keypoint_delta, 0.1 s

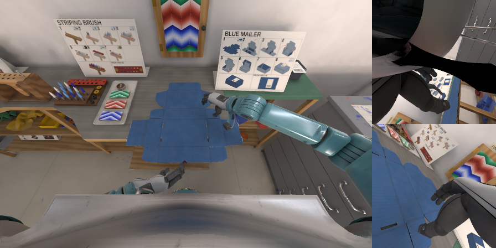R 114 467 391, -13 94 30, -61 -32 73, 61, tips 15 9 124, 21 84 125, 4 84 125. L -45 480 107, 49 56 67, -77 63 4, 60, tips 15 -9 124, 21 -84 126, 4 -84 125. Base. Head 0 57. Camera 540, 0 84 54, 100 0 0

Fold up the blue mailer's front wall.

R452492497523497485497523451t500500500i500500500m500500500 L500500500503497500496503500t500500500i500500500m500500500 B500500500 E500500
